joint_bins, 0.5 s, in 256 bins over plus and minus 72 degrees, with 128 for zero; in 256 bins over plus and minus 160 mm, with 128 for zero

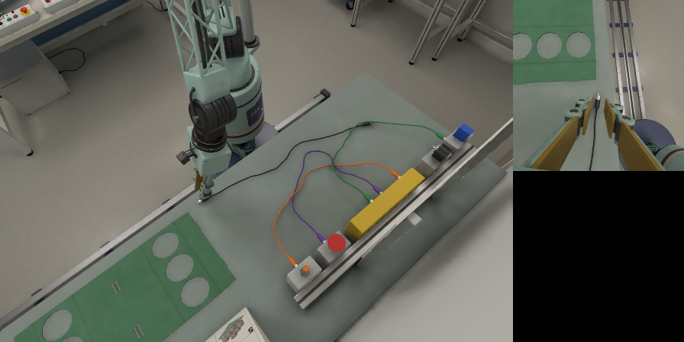R joints 53 19 134 -44 26 106, 277 -500 82, -16 -28 -95, -87 50 0, 27. Torso joints 32. Base. Camera 703 -707 953, -31 35 -88, 84 54 -8

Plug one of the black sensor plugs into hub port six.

128 134 131 113 122 144 39 128 128 128 128
